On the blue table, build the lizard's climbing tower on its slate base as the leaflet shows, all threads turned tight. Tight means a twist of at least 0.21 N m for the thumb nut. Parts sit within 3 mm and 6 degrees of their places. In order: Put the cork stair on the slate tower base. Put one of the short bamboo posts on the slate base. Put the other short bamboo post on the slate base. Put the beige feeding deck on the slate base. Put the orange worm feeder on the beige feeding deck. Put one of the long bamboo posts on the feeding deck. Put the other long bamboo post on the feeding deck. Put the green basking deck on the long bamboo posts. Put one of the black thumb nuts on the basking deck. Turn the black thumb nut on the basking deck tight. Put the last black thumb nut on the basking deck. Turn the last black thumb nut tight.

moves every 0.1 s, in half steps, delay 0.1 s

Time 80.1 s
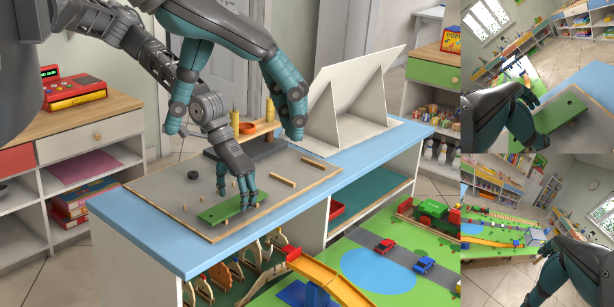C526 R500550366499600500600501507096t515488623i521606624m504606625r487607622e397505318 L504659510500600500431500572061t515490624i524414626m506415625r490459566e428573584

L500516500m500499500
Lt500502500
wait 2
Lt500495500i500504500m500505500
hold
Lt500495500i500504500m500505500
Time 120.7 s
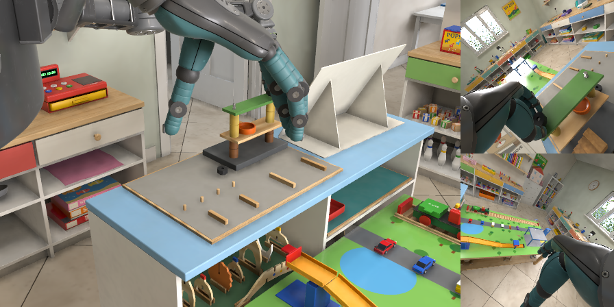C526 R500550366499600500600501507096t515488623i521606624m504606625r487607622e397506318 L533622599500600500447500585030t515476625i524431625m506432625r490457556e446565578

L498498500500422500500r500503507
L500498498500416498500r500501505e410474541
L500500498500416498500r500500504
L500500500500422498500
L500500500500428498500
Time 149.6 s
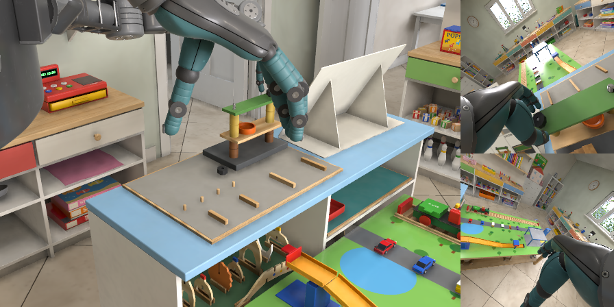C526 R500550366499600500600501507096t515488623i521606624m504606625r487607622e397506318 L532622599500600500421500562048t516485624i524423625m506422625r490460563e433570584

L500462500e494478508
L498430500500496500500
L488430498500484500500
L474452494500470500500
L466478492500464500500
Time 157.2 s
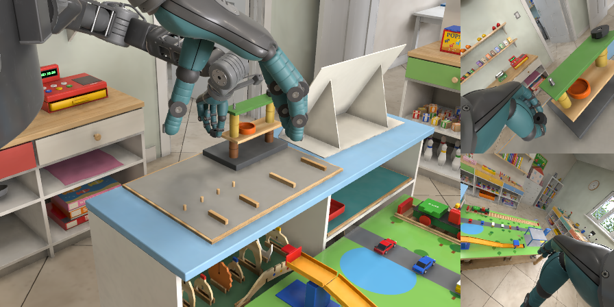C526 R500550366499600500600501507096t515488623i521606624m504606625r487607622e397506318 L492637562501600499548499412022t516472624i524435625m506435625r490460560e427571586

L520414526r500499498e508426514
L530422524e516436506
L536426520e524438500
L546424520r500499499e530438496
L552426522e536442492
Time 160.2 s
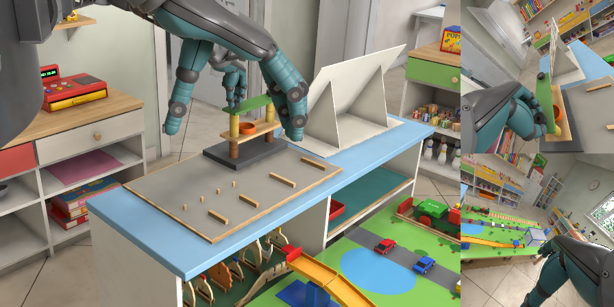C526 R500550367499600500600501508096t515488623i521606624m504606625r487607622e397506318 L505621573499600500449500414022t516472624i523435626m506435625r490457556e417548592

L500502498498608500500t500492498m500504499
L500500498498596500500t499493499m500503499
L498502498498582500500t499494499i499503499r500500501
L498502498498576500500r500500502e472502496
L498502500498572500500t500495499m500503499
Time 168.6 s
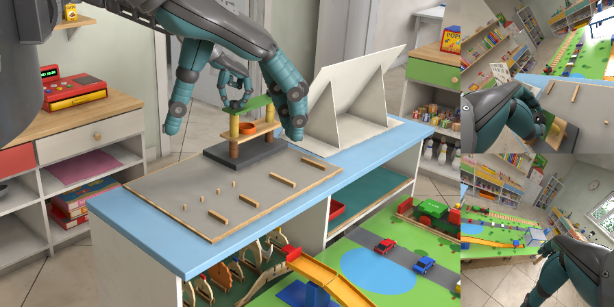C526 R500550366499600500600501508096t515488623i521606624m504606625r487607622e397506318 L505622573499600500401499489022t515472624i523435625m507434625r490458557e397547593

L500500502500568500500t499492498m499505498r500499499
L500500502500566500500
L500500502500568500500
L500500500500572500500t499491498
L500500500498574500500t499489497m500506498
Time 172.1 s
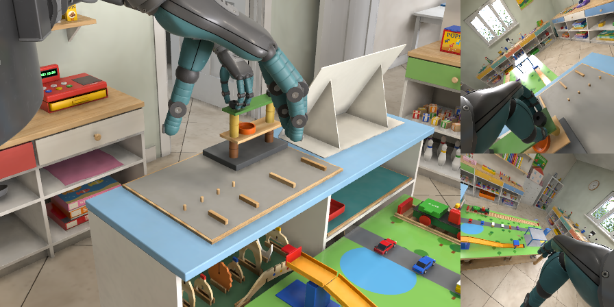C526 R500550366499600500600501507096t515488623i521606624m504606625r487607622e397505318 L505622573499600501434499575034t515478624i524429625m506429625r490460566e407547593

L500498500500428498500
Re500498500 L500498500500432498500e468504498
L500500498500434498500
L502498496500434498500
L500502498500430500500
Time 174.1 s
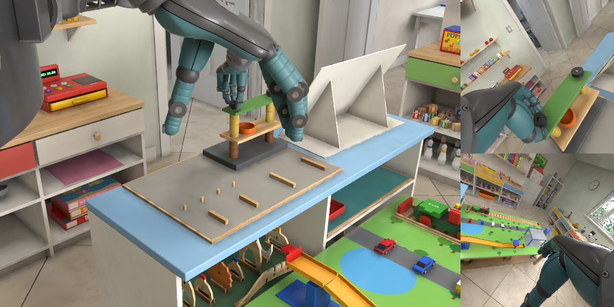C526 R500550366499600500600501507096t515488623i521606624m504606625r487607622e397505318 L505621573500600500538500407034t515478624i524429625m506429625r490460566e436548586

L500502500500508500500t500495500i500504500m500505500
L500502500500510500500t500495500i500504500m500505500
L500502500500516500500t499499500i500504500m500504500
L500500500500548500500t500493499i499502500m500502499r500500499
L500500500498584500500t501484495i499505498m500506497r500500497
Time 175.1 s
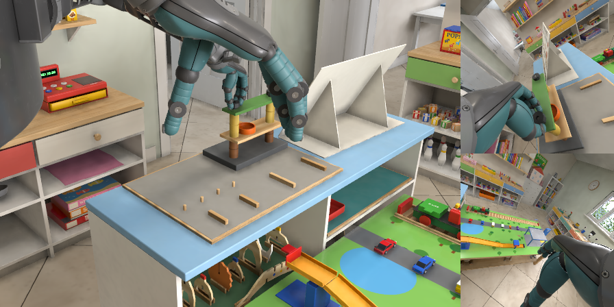C526 R500550366499600500600501508096t515488623i521606624m504606625r487607622e397505318 L505622573499600500440500420021t516471624i524434625m506435625r490460561e414548593

L500498500500598500500t501484496i499508498m500507498r500499497
L500498500500588498500t500487496i499506498m500506498e444500496
L500500500498578498500t500489497i499505499m500505499r500499498
L500500498498572500500t500491498i499504499m500504499r500499498
L500500500500570500500t500492498
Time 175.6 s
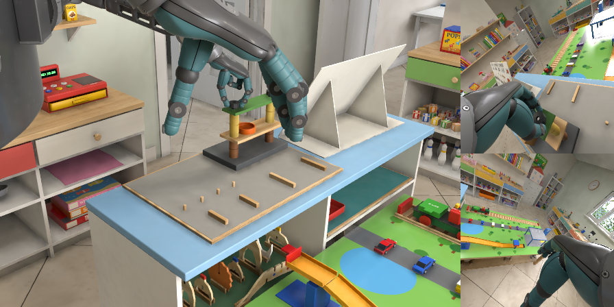C526 R500550366499600500600501508096t515488623i521606624m504606625r487607622e397506318 L505622573499600500401499488022t516472624i523434625m506435625r490459558e397547593

L500500500500566500500m500503499r500499499
L500500500500564500500t500493498i500504499r500499499
L500500500500566500500
L500500500500570500500
L500500498498574500500
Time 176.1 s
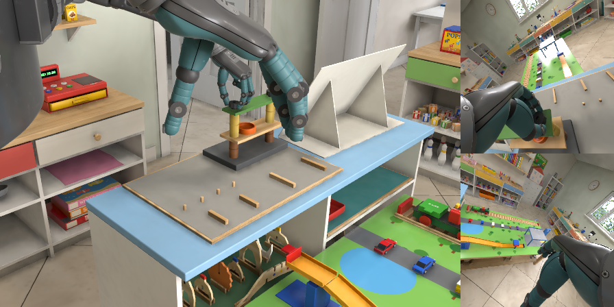C526 R500550366499600500600501507096t515488623i521606624m504606625r487607622e397505318 L505622573500600501412500547023t516472624i524434625m506435625r490457556e399547593

L500500498498582502500t500491498m500504499
L500500498500596502500i499505499e578500498
L500500498500604500500t500490498
L500500500500606500500m500505498e598498485
L500500500500606502500
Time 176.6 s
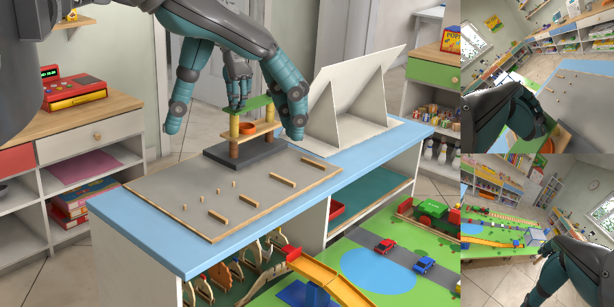C526 R500550366499600500600501507096t515488623i521606624m504606625r487607622e397505318 L505622573500600500474500597023t515472624i523435625m506436625r490457556e415548592

L500500500500608502500t500491498i500504499m500504499e598498471
L500500498500606502500t500492498m500503499
L500500500502606500500t500492498i500503499r500500501
L498500500502606500500t500493498m500502499e564496470
L498500500502606502500t499494498i500502499r500501502
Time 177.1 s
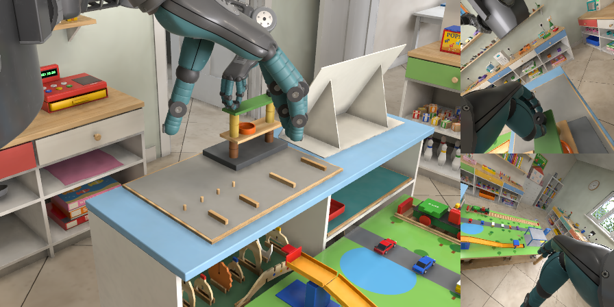C526 R500550366499600500600501507096t515488623i521606624m504606625r487607622e397505318 L505622573501600499564500576023t516473625i524435625m506436625r490457556e439548585

L500500500502580502500
L500500500502540502500t499492498i499503499
Lt500489498i499505499m500504499
Lt500486497i499507499m500505498r500499499
hold
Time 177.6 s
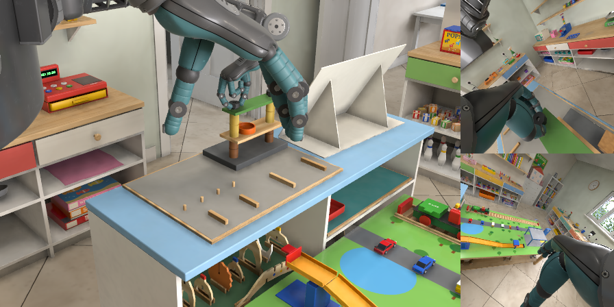C526 R500550366499600500600501507096t515488623i521606624m504606625r487607622e397506318 L505622573499600500592501540022t515472624i524435625m506436625r490458557e447547581

L500500500500498500500t500494498i500503499m500502499
L500500502500494500500t500501500i500499500m500499500r500501501
L500500502500490500500t500503500i500497500m500497500
L500500502500490500500t500505500i500495500m500495500
L498502500500466498500
L498502500502428498500i500498500m500496500r500500501e466498520
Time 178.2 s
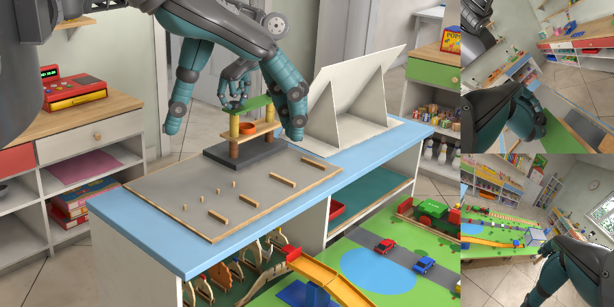C526 R500550366499600500600501507096t515488623i521606624m504606625r487607622e397506318 L505622573499600500589501545028t515475624i524432625m506433625r490458558e446548581

L498500502500402500500r500501504
L500498502500394500500r500501505
L500500500500392500500i500499500r500501505e422498532
L498500500500392498500r500501504
L500500500500394498500
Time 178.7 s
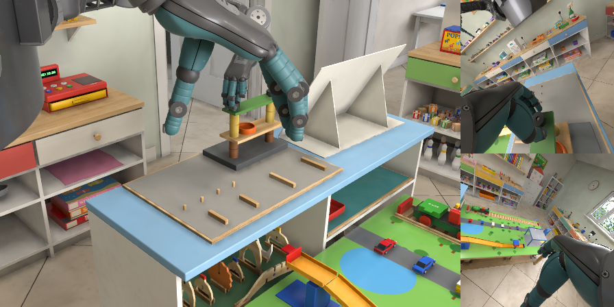C526 R500550366499600500600501507096t515488623i521606624m504606625r487607622e397505318 L505622573499600501529499596034t515478624i524430625m506429625r490459563e433548588

L500502500500394498500r500500502
L500498500500394498500
L500498500500396498500
L500498498500404496500e420502504
L500498498500418496500
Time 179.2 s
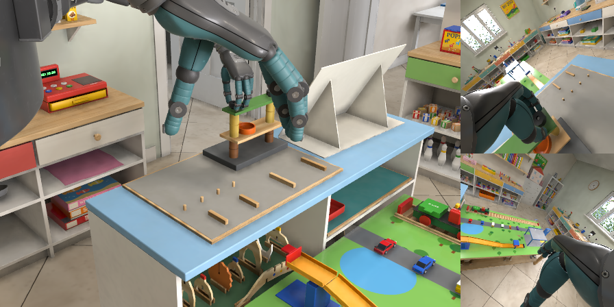C526 R500550366499600500600501507096t515488623i521606624m504606625r487607622e397505318 L505622574498600501439498579034t515478624i524429625m506429625r490460566e409547593

L500498498500428498500
L500498498500432498500
Re502500500 L500500498500434498500e474504498
L500500498500436498500
L502498498500434498500
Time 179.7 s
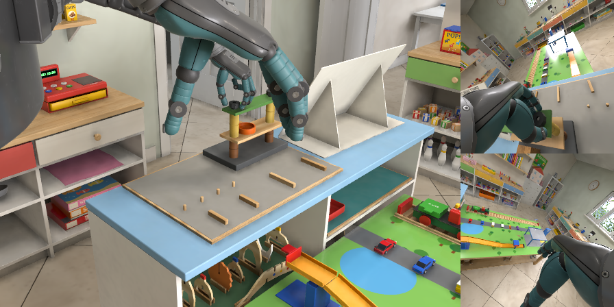C526 R500550366499600500600501507096t515488623i521606624m504606625r487607622e397505318 L505622573499600501403499523034t515478624i524429625m506429625r490460566e397547593

L500502500500430500500
L500500502500428500500
L502498502500422498500
L502498500500410498500
L502500498500400500500
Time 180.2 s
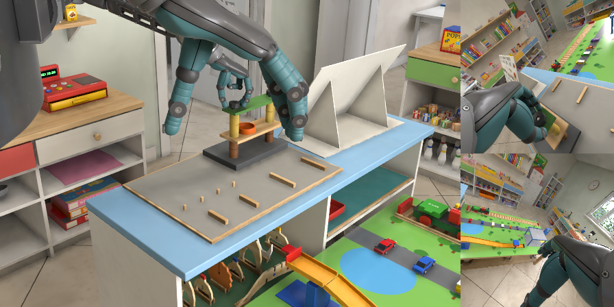C526 R500550366499600500600501507096t515488623i521606624m504606625r487607622e397505318 L505622573499600500408499461034t515478624i524429625m506429625r490460566e400547593

L502500500500394500500
L502500500502392500500e606498489
L500500500502392502500
L502498500502392502500
L500502500500392502500
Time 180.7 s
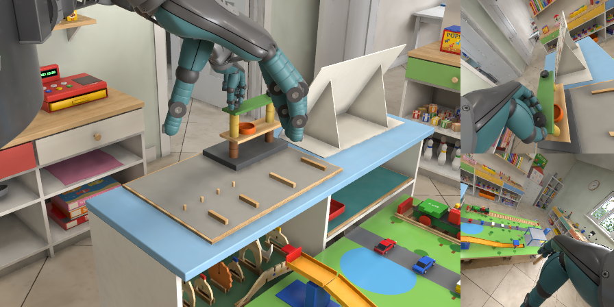C526 R500550366499600500600501507096t515488623i521606624m504606625r487607622e397505318 L505622573501600500468500405034t515478624i524429625m506429625r490460566e422547591

L500502498500406502500
L498500498500444502500
L498500498
hold
hold
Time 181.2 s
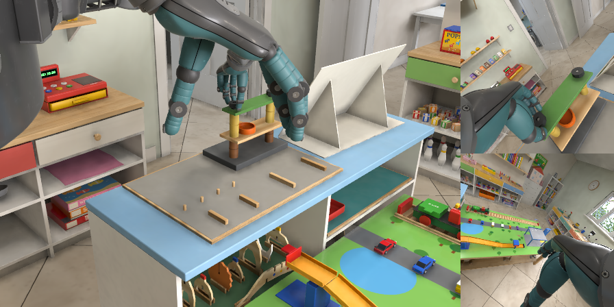C526 R500550366499600500600501507096t515488623i521606624m504606625r487607622e397505318 L505622573500600500540500408034t515478624i524429625m506429625r490460566e436549586

L500502500500504500500t500495500i500505500m500505500e502490500
L500502500500508500500e496492502
L500500500500510500500i500505500m500505500
L498500500498516502500t499500500i500501500m501500500
L500500500498548500500t500491498i499504499m500504499r500500499
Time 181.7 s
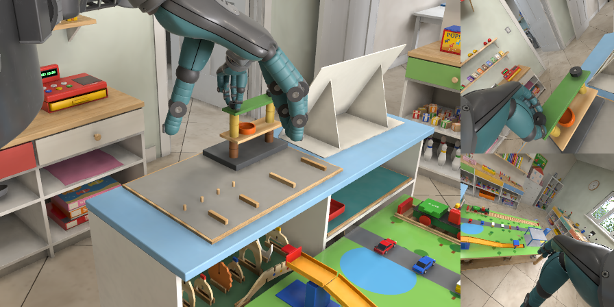C526 R500550366499600500600501507096t515488623i521606624m504606625r487607622e397505318 L505622573500600501536501407026t515474624i524433625m506433625r490460566e436548587

L500500500500584500500t501484496i499508498m500507497r500500497
L498500500500602500500t501487496i499506498
L498500500500606500500i499505498r500500497
L500500502500608500500t499488496i499505498r500500497
L500500502500608500500t499485496i499508498m500508497
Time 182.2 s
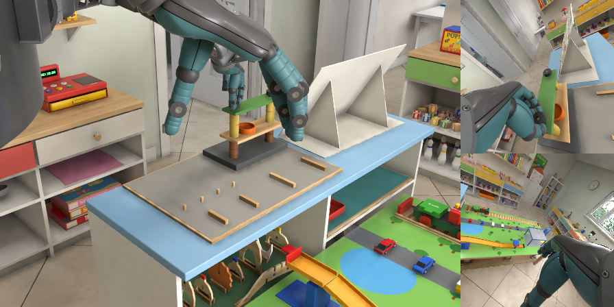C526 R500550366499600500600501508096t515488623i521606624m504606625r487607622e397506318 L505622573499600500467500406022t517471624i524435625m506434625r490460563e420548592

L500500500498606500500t499481495i499509498m500510497r500500497
L498500500498602498500t499479493i499510497m500511496r500499497
L498500502498590498500t499480494i499509498
L500500502498578500500t499483495i499507498m500509497r500499498
L500500502498572500500t499486496m500508498r500499498e480502496
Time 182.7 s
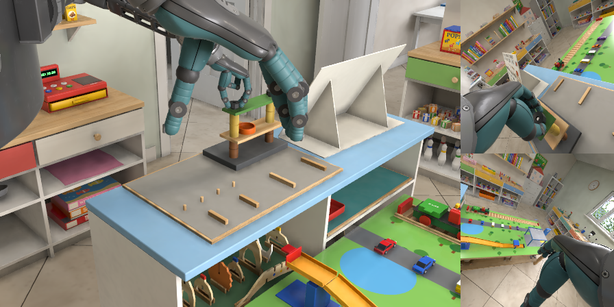C526 R500550366499600500600501507096t515488623i521606624m504606625r487607622e397506318 L505622573499600500405499469021t516471624i524436625m506435625r490459558e399547593

L500500502498570500500t498488497i499505499m500507498
L500500502498566500500t498489497i499504499m499506498r500499499
L500500502500564500500t498491498i499503499m499505498r500499499
L500500502500566500500t498492498
L500502502498570500500t498493498m500505498
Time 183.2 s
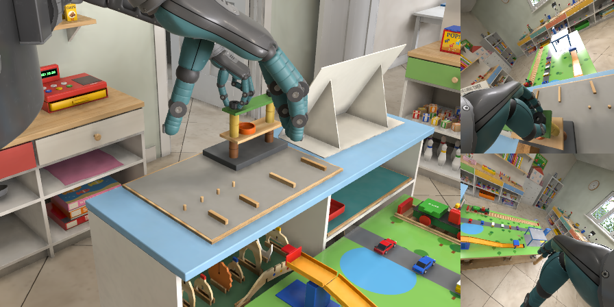C526 R500550366499600500600501507096t515488623i521606624m504606625r487607622e397506318 L505622573499600501405499531022t516471624i524435625m506434625r490457556e397547593

L502500502498572500500
L502500502498582500500t498492498
L500500502500596502500t498490497i500504499m500506498e580500498
L502500502500606502500t498488497i500505499m500507498
L502500500498608502500e604498483
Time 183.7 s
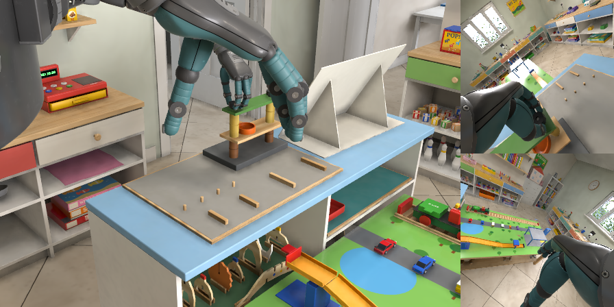C526 R500550366499600500600501507096t515488623i521606624m504606625r487607622e397505318 L505622573500600501449499586022t516471624i524435625m506434625r490457556e410548593

L502500500498608502500i499505499
L502500500500606502500t498489497e600498471
L502500498500606502500t498491497i499504499
L502498498502608502500m500506498
L500500498502608502500t497492498i499503499e568496468
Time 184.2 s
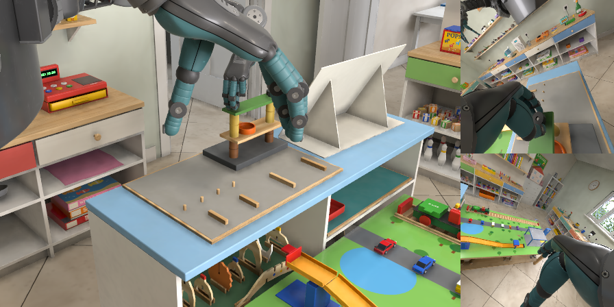C526 R500550367499600500600501508096t515488623i521606624m504606625r487607622e397506318 L505622573501600500541500591022t515471624i524436625m506434625r490457556e435548587

L500500498502606502500t498491498
L502498498500576504500t498489497
L502498498500536504500
hold
Lt498490498
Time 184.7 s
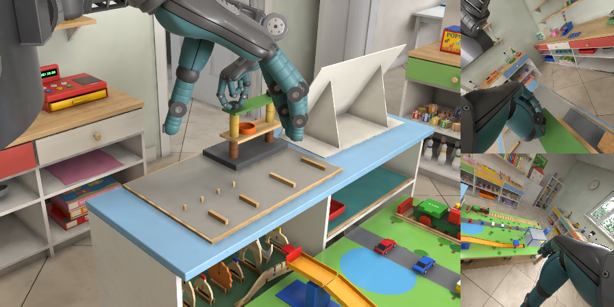C526 R500550366499600500600501507096t515488623i521606624m504606625r487607622e397506318 L505622574500600499592500540022t515472624i523436625m506435625r490457556e446547581

Lt498494499i500501500m500504499
L500500498500496500500t499497499m500502499
L500500498500492500500t500500499i500499500m500499500
L500500498500492500500t500502500i500498500m500497500
L502500500500490500500t500504500i500495500m500495500
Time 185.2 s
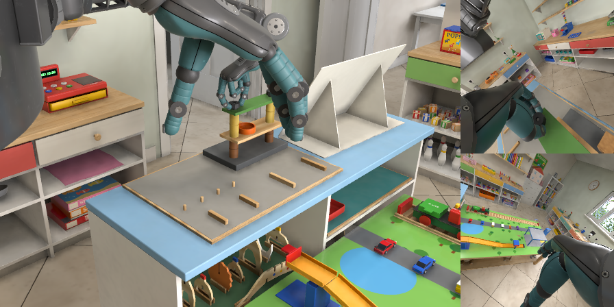C526 R500550366499600500600501507096t515488623i521606624m504606625r487607622e397506318 L505622573500600500591501541023t515473624i524435625m506434625r490457556e446547581

L500500500502462500500m500496500
L500500500502424500500e464502518
L498502502500400500500m500499500r500501502
L498502502500392498500i500499500r500501505e430496534
L498502502500390498500i500499500r500503506
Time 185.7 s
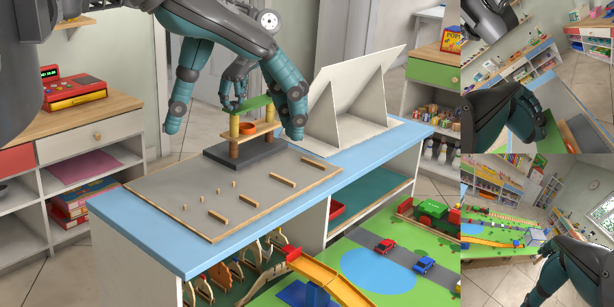C526 R500550366499600500600501507096t515488623i521606624m504606625r487607622e397505318 L505622573499600500561500579032t515477624i524430625m506429625r490457556e440548585

L500498500500392498500t500501500i500499500r500502507
L500500500500392498500i500499500r500501505
L500500500500392498500r500500504
L498500500498394498500
L498500500498398498500
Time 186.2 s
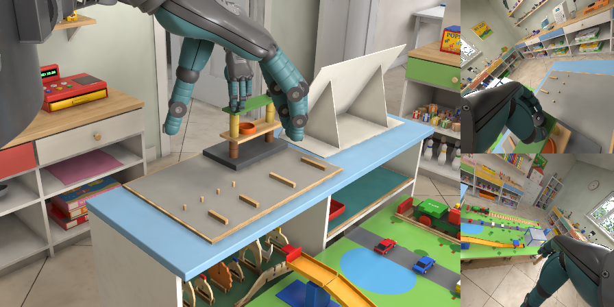C526 R500550366499600500600501507096t515488623i521606624m504606625r487607622e397505318 L505622573499600501468499595034t515478624i524429625m506429625r490460565e417548592

L498498500500408498500
L500498498500420498500
L500500498500430498500
L500500498500432498500
L500498498500434498500e476504498
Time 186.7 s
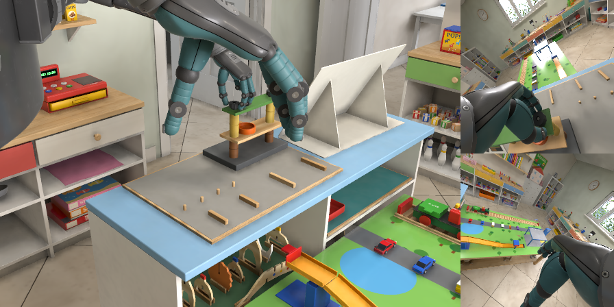C526 R500550366499600500600501507096t515488623i521606624m504606625r487607622e397505318 L505622573499600500410499544034t515478624i524429625m506429625r490460566e400547593

L500500498500434500500
L500500500500434500500
L502498500500430500500
L502500500500426500500
L502500500502418498500
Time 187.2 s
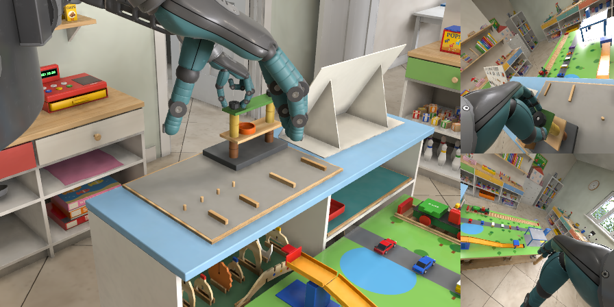C526 R500550366499600500600501507096t515488623i521606624m504606625r487607622e397506318 L505622573499600500401499485034t515478624i524429625m506429625r490460566e397547593

L502500500502406498500
L502500500500398500500e580500500
L502500500500392500500e600496493
L502500500502390500500
L500500500502392502500e606500479
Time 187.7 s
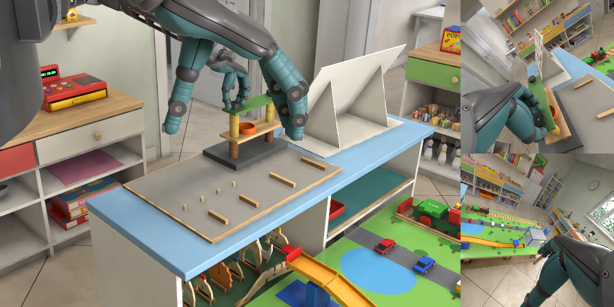C526 R500549366499600500600501507096t515488623i521606624m504606625r487607622e397505318 L505622573500600499446499416034t515478624i524429625m506429625r490460566e413548593

L498502500500392502500
L500498502500392502500
L498502498500404502500e574506472
L500500498500442504500
L500498500
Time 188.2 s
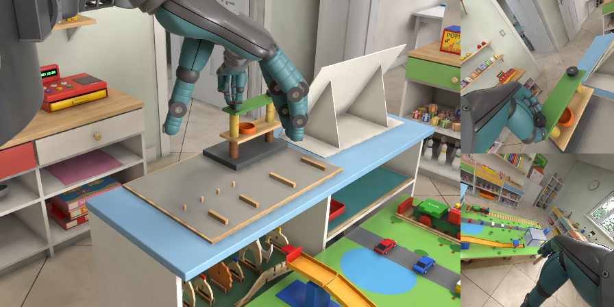C526 R500550366499600500600501507096t515488623i521606624m504606625r487607622e397505318 L505622573501600500537500407034t515478624i524429625m506429625r490460566e436549587

L498500500
hold
L500502498500500500500
Lt500499500i500502500m500503500
L500500500500504500500t500496500i500504500m500505500
L500500500500508500500i500504500m500505500
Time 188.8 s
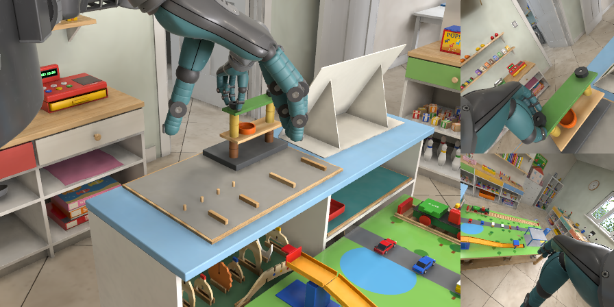C526 R500550366499600500600501507096t515488623i521606624m504606625r487607622e397505318 L505622573500600500545500411034t515478624i524429625m506429625r490460566e438549586

L500500500500508500500t500496500i500504500m500504500
L500502500500510500500t500497500i500503500
L500500500500538500500t500501500i499500500
L500500500500576500500t501489497i499505498m500507497r500500499
L498500500500600500500t502478493i499510497m500512495r500500497
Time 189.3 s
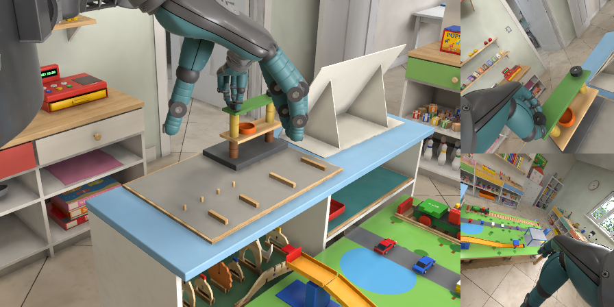C526 R500550366499600500600501507096t515488623i521606624m504606625r487607622e397505318 L505622573499600500537500407025t515474624i524434625m506434626r490460566e435548587

L500500500498608500500t501476492i499511497
L500500500498608500500m500511496r500500497
L500500500500608500500t500479494r500500497
L500500500500606498500t500481494i499508498
L498500500498606498500t500483495i499507498m499509497r500500497
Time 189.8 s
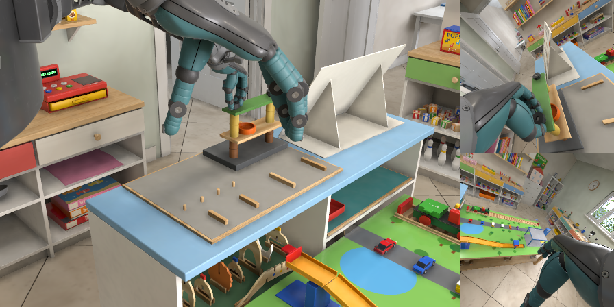C526 R500550366499600500600501508096t515488623i521606624m504606625r487607622e397505318 L505622573499600500442500419021t516472624i523436625m506436625r490460562e412548593

L498500500498596500500t500486496i499505499m499508497r500499497
L500500500498584500500t499489497i499504499m500507498e452502496
L500500502498574500500t499490498m500506498r500499498
L500500502498570500500t499491498i500504499r500499498
L500500502498568500500t499491498i500503499
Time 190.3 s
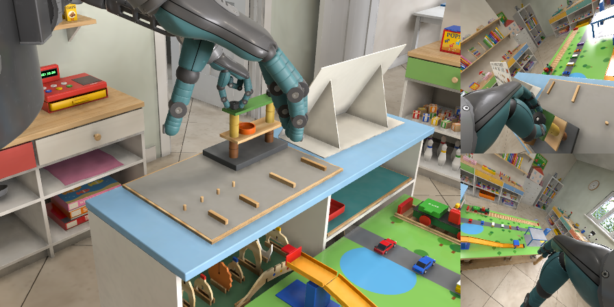C526 R500550366499600500600501508096t515488623i521606624m504606625r487607622e397506318 L505622573499600500402499482022t516472624i523435625m506435625r490459558e397548593

L500500502500566500500t499492498m500505498r500499499
L500502502500566500500r500499499
L500502502500568500500
L500500502500572500500
L500500500500578500500t498490497
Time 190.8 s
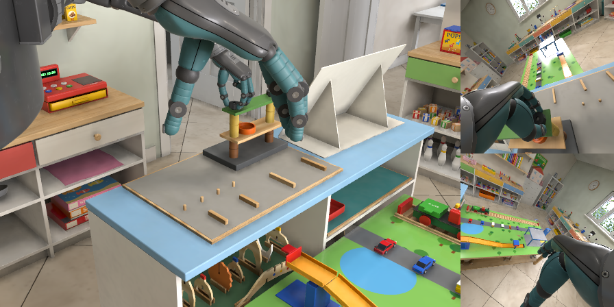C526 R500550366499600500600501507096t515488623i521606624m504606625r487607622e397506318 L505622573499600500412499547022t516472624i524435625m506435625r490457556e400547593

L500500500500588500500t498489497i499504499m500506498
Re500500498 L502500500500600502500i499505499e586496493
L502500500500606502500t499488497m500507498
L502500500500608502500
L502500500500610502500
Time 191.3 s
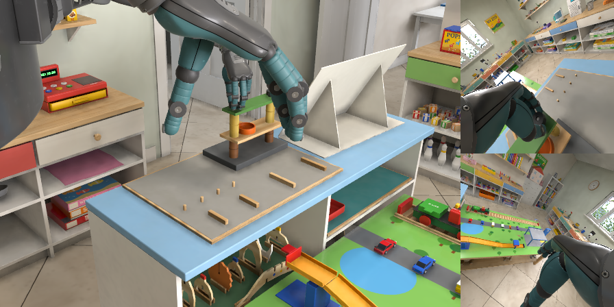C526 R500550366499600500600501507096t515488623i521606624m504606625r487607622e397506318 L505622573500600500473500596022t516472624i523435625m506435625r490457556e417547592

L502500500500610502500t499489497e600498467
L502500498500610502500i500504499m500506498
L502500498502610502500t498490497
L500500498502610502500i500503499
L500500498502596502500m500505498e550490474
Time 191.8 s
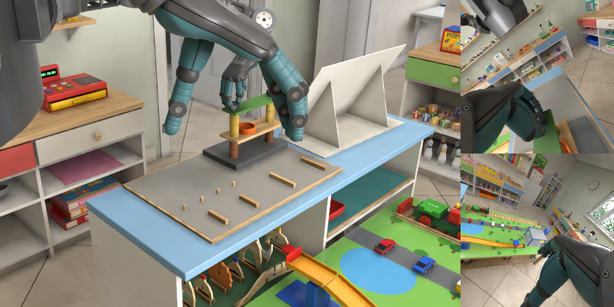C526 R500550366499600500600501507096t515488623i521606624m504606625r487607622e397505318 L505622573501600499565500576022t516472624i524436625m506435626r490457556e440548585

L500498498502558502500
Lt498488497i499503499m500505498
Lt498487497i499504499m500506498
hold
Lt499491498i500503499m500504498
L500500498502496502500t500498500i500501500m500501500
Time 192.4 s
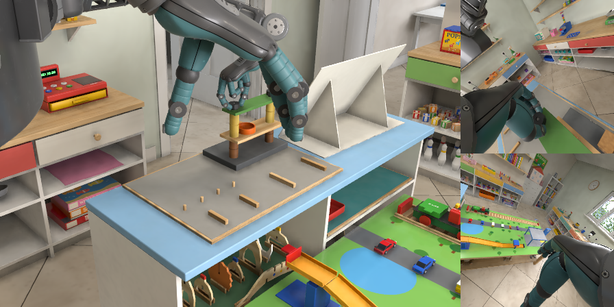C526 R500550366499600500600501507096t515488623i521606624m504606625r487607622e397505318 L505622573500600499592500540022t516473624i524436625m506435625r490457556e446547581

L500500498502492502500t500502500i500498500m500498500
L500500500502490500500t500504500i500496500m500496500
L500500500502478500500t500504500i500496500m500496500
L500500500502442500500
L500500502500410500500t500501500i500498500m500497500r500502504
